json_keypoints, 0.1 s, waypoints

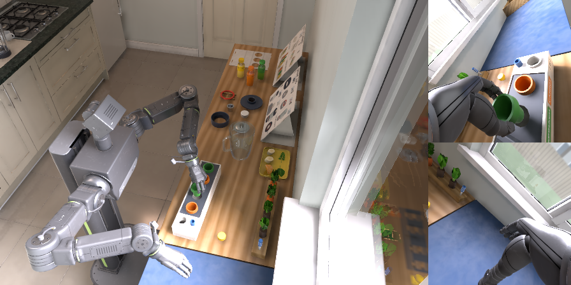R 468 -362 1111, 0 0 -100, 100 0 0, 81, tips 13 -10 103, 18 89 104, 3 90 105, -11 90 102, -24 88 86. L 416 76 990, 0 1 -100, -71 71 0, 47, tips 13 -9 104, 20 -69 105, 5 -69 105, -9 -36 47, -18 -35 42. Base. Camera 738 -881 2306, -17 68 -71, 97 24 0
{"right": {"points": [468.6, -362.2, 1231.4, 418.0, -362.0, 1111.6, 518.6, -362.0, 1111.3], "thumb": [12.6, -10.4, 103.3], "index": [17.7, 89.0, 104.3], "middle": [3.3, 89.6, 105.3], "ring": [-10.5, 89.9, 102.2], "little": [-23.7, 87.8, 85.8]}, "left": {"points": [415.2, 75.3, 1110.3, 391.9, 99.7, 990.4, 439.4, 52.4, 990.3], "thumb": [12.5, -9.2, 104.4], "index": [19.9, -68.9, 105.2], "middle": [5.2, -68.6, 105.1], "ring": [-8.9, -35.7, 46.7], "little": [-18.5, -35.2, 42.4]}, "base": [0.0, 0.0, 0.000]}

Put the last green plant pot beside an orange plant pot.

{"right": {"points": [468.2, -361.8, 1231.5, 417.7, -361.7, 1111.6, 518.3, -361.7, 1111.5]}, "left": {"points": [416.2, 74.6, 1086.5, 397.6, 92.7, 966.4, 435.1, 55.7, 966.6], "thumb": [13.4, -23.2, 103.6], "index": [19.7, -61.6, 104.5], "middle": [5.2, -62.5, 104.2], "ring": [-9.1, -36.0, 46.4], "little": [-18.1, -35.1, 42.4]}, "base": [0.2, -0.8, 0.001]}
